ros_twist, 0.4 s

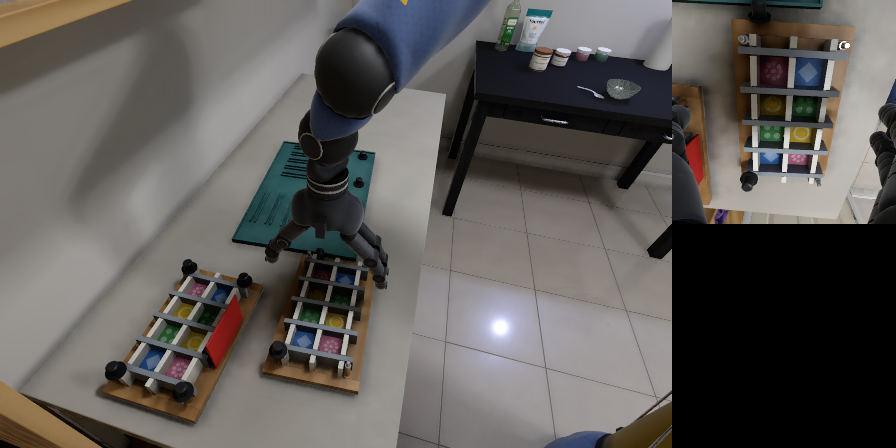R 272 -889 118, 0 0 -100, -43 90 0, 152, tips 0 -101 171, 15 100 172, -15 100 172. Base. Camera 598 -642 623, -58 -41 -70, -60 80 3

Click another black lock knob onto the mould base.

twist: {linear: {x: 0.061, y: 0.043, z: -0.110}, angular: {x: 0.00, y: 0.00, z: 0.00}}
gripper: {position: 0.152}
thumb: {thumb_x: 0.000, thumb_y: 0.000, thumb_z: 0.000}
index: {index_x: 0.000, index_y: 0.000, index_z: 0.000}
middle: {middle_x: 0.000, middle_y: 0.000, middle_z: 0.000}
cmd_vel: {linear: {x: 0.000, y: 0.000}, angular: {z: 0.000}}
